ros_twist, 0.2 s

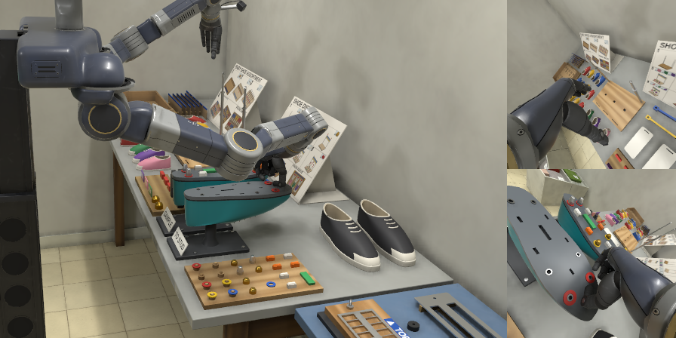R 554 18 149, -2 3 -100, -43 90 4, 21, tips 17 21 106, 17 70 107, 6 43 74, -10 41 64, -22 40 58. L 540 559 428, -1 0 -100, -34 -94 0, 96, tips 15 12 123, 21 -106 124, 4 -106 125, -13 -107 122, -28 -104 102. Base. Camera -42 -1451 753, 33 88 -33, 94 -33 6

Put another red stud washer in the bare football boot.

right_twist: {linear: {x: -0.005, y: -0.004, z: 0.040}, angular: {x: 0.00, y: 0.00, z: 0.00}}
right_gripper: {position: 0.018}
right_thumb: {thumb_x: 0.000, thumb_y: 0.010, thumb_z: 0.003}
right_index: {index_x: 0.000, index_y: 0.000, index_z: 0.000}
right_middle: {middle_x: 0.000, middle_y: 0.000, middle_z: 0.000}
right_ring: {ring_x: 0.000, ring_y: 0.000, ring_z: 0.000}
right_little: {little_x: -0.001, little_y: -0.005, little_z: 0.004}
left_twist: {linear: {x: 0.000, y: 0.000, z: 0.000}, angular: {x: 0.00, y: 0.00, z: 0.00}}
left_gripper: {position: 0.096}
left_thumb: {thumb_x: 0.000, thumb_y: 0.000, thumb_z: 0.000}
left_index: {index_x: 0.000, index_y: 0.000, index_z: 0.000}
left_middle: {middle_x: 0.000, middle_y: 0.000, middle_z: 0.000}
left_ring: {ring_x: 0.000, ring_y: 0.000, ring_z: 0.000}
left_little: {little_x: 0.000, little_y: 0.000, little_z: 0.000}
cmd_vel: {linear: {x: 0.000, y: 0.000}, angular: {z: 0.00}}
